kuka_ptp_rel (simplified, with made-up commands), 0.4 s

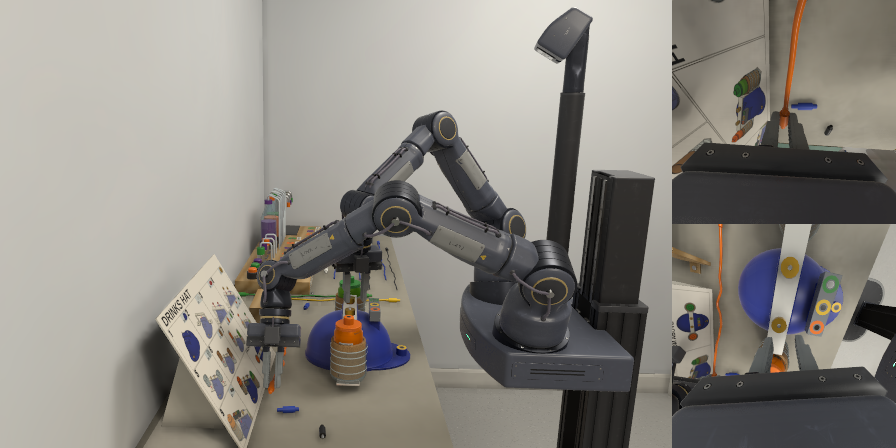R joints -38 48 -3 87 -20 60 120, 452 41 179, 2 -6 -100, -95 -30 0, 31. L joints -5 67 -3 59 -47 67 -60, 621 252 58, -1 44 -90, -100 -3 0, 12. Torso joints 528. Base. Camera 442 1355 648, 4 -98 -22, -100 -5 2

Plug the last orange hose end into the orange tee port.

R: PTP_REL {A1 4.71, A2 10.76, A3 -3.64, A4 -18.24, A5 0.82, A6 6.64, A7 -1.37}
R: GRIP(31.0)
L: PTP_REL {A1 6.62, A2 -3.52, A3 -1.00, A4 0.54, A5 -0.61, A6 -3.07, A7 -6.81}
L: GRIP(0.0)
